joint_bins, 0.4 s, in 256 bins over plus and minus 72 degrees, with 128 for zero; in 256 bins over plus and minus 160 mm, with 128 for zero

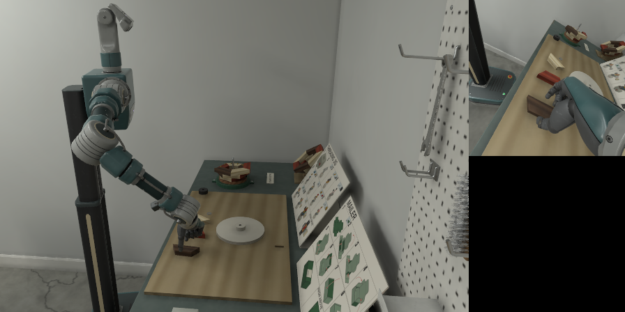R joints 2 84 -44 86 134 -55 -98, 301 -408 915, -17 6 -98, 33 95 0, 29, tips 15 16 124, 15 77 125, 6 44 74, -10 41 66, -22 39 60. Torso joints 871. Base. Camera 335 -1541 1648, 12 93 -35, 99 -12 0

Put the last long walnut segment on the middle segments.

128 126 128 126 127 128 128 64 128 132 128 128 124 128 128 128 128 128 128 128 128 128 128 128 128 128 128
